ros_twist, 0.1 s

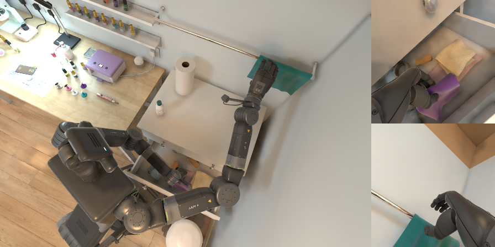R 780 -182 759, 89 29 -34, 32 11 94, 48, tips 15 15 124, 21 79 125, 4 78 125, -12 79 121, -28 81 109. L 298 -204 108, -31 -15 -94, -93 -14 33, 7, tips 14 -37 124, 21 -58 125, 4 -59 125, -13 -54 122, -27 -55 109. Base. Camera 148 -302 1397, 33 25 -91, 69 -73 5

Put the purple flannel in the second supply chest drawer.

right_twist: {linear: {x: 0.000, y: 0.000, z: 0.000}, angular: {x: 0.00, y: 0.00, z: 0.00}}
right_gripper: {position: 0.048}
right_thumb: {thumb_x: 0.000, thumb_y: 0.000, thumb_z: 0.000}
right_index: {index_x: 0.000, index_y: 0.000, index_z: 0.000}
right_middle: {middle_x: 0.000, middle_y: 0.000, middle_z: 0.000}
right_ring: {ring_x: 0.000, ring_y: 0.000, ring_z: 0.000}
right_little: {little_x: 0.000, little_y: 0.000, little_z: 0.000}
left_twist: {linear: {x: 0.055, y: 0.012, z: -0.044}, angular: {x: 0.00, y: 0.00, z: 0.00}}
left_gripper: {position: 0.000}
left_thumb: {thumb_x: 0.000, thumb_y: 0.000, thumb_z: 0.000}
left_index: {index_x: 0.000, index_y: 0.000, index_z: 0.000}
left_middle: {middle_x: 0.000, middle_y: 0.000, middle_z: 0.000}
left_ring: {ring_x: 0.000, ring_y: 0.000, ring_z: 0.000}
left_little: {little_x: 0.000, little_y: 0.000, little_z: 0.000}
cmd_vel: {linear: {x: 0.000, y: 0.000}, angular: {z: 0.00}}
